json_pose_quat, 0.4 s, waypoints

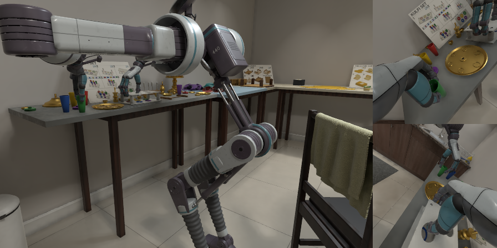R 587 15 892, 1 1 -100, 4 100 1, 62, tips 22 16 153, 34 98 155, 9 99 154. L 572 344 898, 0 1 -100, -94 34 0, 32, tips 22 -33 152, 34 -86 154, 8 -86 153. Base. Camera -550 932 1047, 60 -77 -24, -79 -61 0
{"right": {"position": [0.587, 0.015, 0.892], "rotation": [0.004, 0.019, 1.000, 0.006], "gripper": 0.062, "thumb": [0.022, 0.016, 0.153], "index": [0.034, 0.098, 0.155], "middle": [0.009, 0.099, 0.154]}, "left": {"position": [0.572, 0.344, 0.898], "rotation": [0.000, -0.577, 0.817, 0.003], "gripper": 0.032, "thumb": [0.022, -0.033, 0.152], "index": [0.034, -0.086, 0.154], "middle": [0.008, -0.086, 0.153]}, "base": [0.000, 0.000, 0.000]}

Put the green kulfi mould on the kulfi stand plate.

{"right": {"position": [0.587, 0.015, 0.883], "rotation": [0.005, 0.019, 1.000, 0.005], "gripper": 0.048, "thumb": [0.023, 0.046, 0.148], "index": [0.032, 0.082, 0.153], "middle": [0.008, 0.083, 0.151]}, "left": {"gripper": 0.018, "thumb": [0.024, -0.057, 0.145], "index": [0.032, -0.072, 0.151], "middle": [0.008, -0.074, 0.149]}}
